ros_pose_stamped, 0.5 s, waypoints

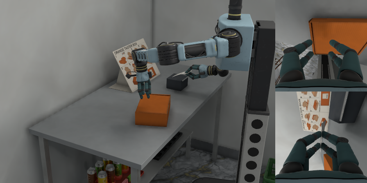R 289 -347 156, 94 -26 -23, -23 3 -97, 0, tips 19 -4 131, 19 7 130, -19 4 131, -19 -7 131. L 480 92 169, -16 1 -99, 6 -100 -2, 42, tips 19 29 131, 19 -30 131, -19 -29 131, -19 29 131. Base. Camera 127 1829 922, 21 -90 -38, -98 -22 0
right_pose: {position: {x: 0.2893, y: -0.3470, z: 0.1556}, orientation: {x: -0.487, y: 0.616, z: -0.499, w: 0.367}}
right_gripper: {position: 0.0000}
right_thumb: {thumb_x: 0.0185, thumb_y: -0.0044, thumb_z: 0.1308}
right_index: {index_x: 0.0186, index_y: 0.0066, index_z: 0.1305}
right_middle: {middle_x: -0.0186, middle_y: 0.0037, middle_z: 0.1310}
right_ring: {ring_x: -0.0186, ring_y: -0.0074, ring_z: 0.1309}
left_pose: {position: {x: 0.4803, y: 0.0924, z: 0.1691}, orientation: {x: -0.996, y: -0.032, z: 0.078, w: 0.006}}
left_gripper: {position: 0.0421}
left_thumb: {thumb_x: 0.0185, thumb_y: 0.0288, thumb_z: 0.1315}
left_index: {index_x: 0.0186, index_y: -0.0295, index_z: 0.1313}
left_middle: {middle_x: -0.0186, middle_y: -0.0292, middle_z: 0.1313}
left_ring: {ring_x: -0.0186, ring_y: 0.0291, ring_z: 0.1313}
base: {forward: 0.0000, left: 0.0000, turn_left: 0.000}

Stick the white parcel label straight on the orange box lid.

right_pose: {position: {x: 0.3663, y: -0.2045, z: 0.1639}, orientation: {x: -0.557, y: 0.587, z: -0.457, w: 0.369}}
right_thumb: {thumb_x: 0.0180, thumb_y: 0.0077, thumb_z: 0.1248}
right_index: {index_x: 0.0186, index_y: -0.0113, index_z: 0.1206}
right_middle: {middle_x: -0.0186, middle_y: -0.0138, middle_z: 0.1216}
right_ring: {ring_x: -0.0186, ring_y: 0.0108, ring_z: 0.1213}
left_pose: {position: {x: 0.4961, y: 0.0307, z: 0.1754}, orientation: {x: -0.991, y: -0.032, z: 0.130, w: 0.000}}
left_gripper: {position: 0.0339}
left_thumb: {thumb_x: 0.0185, thumb_y: 0.0254, thumb_z: 0.1312}
left_index: {index_x: 0.0186, index_y: -0.0257, index_z: 0.1311}
left_middle: {middle_x: -0.0186, middle_y: -0.0254, middle_z: 0.1311}
left_ring: {ring_x: -0.0186, ring_y: 0.0254, ring_z: 0.1311}
